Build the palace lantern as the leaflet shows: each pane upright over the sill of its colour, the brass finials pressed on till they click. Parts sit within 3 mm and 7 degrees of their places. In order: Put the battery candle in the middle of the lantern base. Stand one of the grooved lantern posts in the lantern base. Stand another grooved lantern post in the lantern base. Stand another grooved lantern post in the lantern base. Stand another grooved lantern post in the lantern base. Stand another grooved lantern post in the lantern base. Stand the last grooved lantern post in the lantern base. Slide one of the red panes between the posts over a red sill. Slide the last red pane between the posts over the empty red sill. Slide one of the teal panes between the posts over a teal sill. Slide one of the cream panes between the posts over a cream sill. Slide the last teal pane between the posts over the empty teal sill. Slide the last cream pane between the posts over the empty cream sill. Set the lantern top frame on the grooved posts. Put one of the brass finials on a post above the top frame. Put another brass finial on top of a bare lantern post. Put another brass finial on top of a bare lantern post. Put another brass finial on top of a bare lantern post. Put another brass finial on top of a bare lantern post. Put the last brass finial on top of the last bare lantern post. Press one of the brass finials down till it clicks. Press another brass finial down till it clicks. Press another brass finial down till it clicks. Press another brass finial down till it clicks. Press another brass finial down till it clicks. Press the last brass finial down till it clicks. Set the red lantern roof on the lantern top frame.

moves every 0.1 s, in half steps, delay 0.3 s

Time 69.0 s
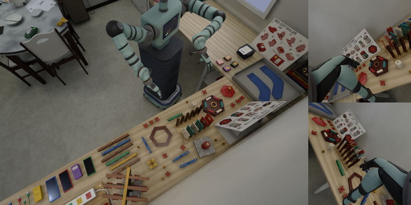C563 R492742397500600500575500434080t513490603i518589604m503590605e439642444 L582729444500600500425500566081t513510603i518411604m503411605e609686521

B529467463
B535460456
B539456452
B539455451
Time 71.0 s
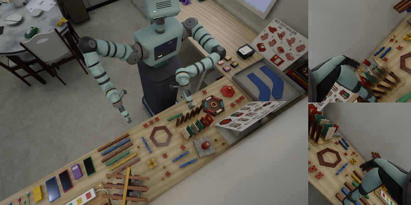C563 R443742354500600501551501414080t513490603i518589604m503590605e408642416 L543729371500600501449500586081t513510603i518411604m503411605e593686435

L530522533500494500500t500492501i500509501m500509500
L543534547500490500500t500488501i500511501m500512500
L555544559500488500500t500488500i500512500m500512500
L558550566500488500500t500496500i500501500m500501500
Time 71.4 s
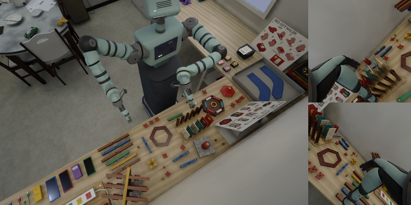C563 R444742355500600500551500414080t513490603i518589604m503590605e408642416 L546731374500600500448500585081t513509604i518413605m503412605e595686436

L557554565500488500500t500487500i500508500m500505500
L554558561500488500500t500497500i500502500m500502500
L551562558502486501500t500497500i500503500m500505500e541542543
L551566555502486501500t500491499i500505500m500504500e535546542
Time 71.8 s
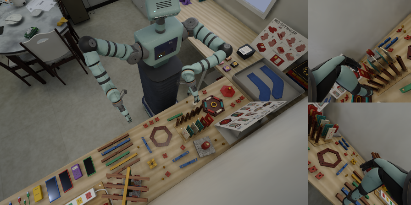C563 R444742355500600500551500414080t513490603i518589604m503590605e408642416 L557741387500600499441500581062t513497605i518423606m503422605e606689444

L546572550501488498500t501474495i500516498m500509499
L537580541501488498500t500498500i500502500m500502500
L526586529500486500500t500511501i500495500m500499500
L514592516500486500500
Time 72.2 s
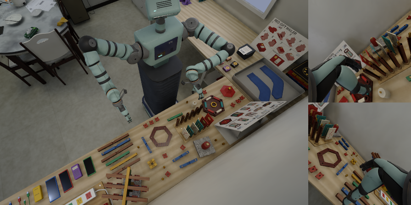C563 R443742355500600500551500414080t513490603i518589604m503590605e408642416 L570759400500600500432500574038t513483604i518434605m504430605e617700456

L505590507500488500500t500509500m500498500
L500574504500492500500
L499554502500494500500
L499528502
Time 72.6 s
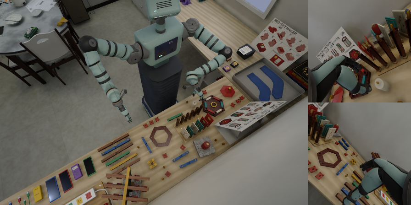C563 R444742355500600500551500414080t513490603i518589604m503590605e408642416 L574777404500600500426500567050t513491605i518429606m504429605e617710459

hold
hold
hold
hold
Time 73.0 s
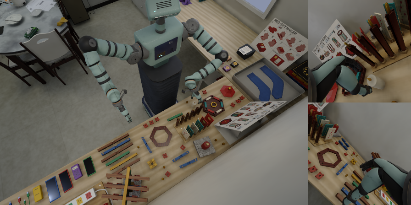C563 R443742355500600500551500414080t513490603i518589604m503590605e408642416 L573787404500600500423500564052t513493604i518429605m504428605e614719459

L501496503
L503494504
hold
hold
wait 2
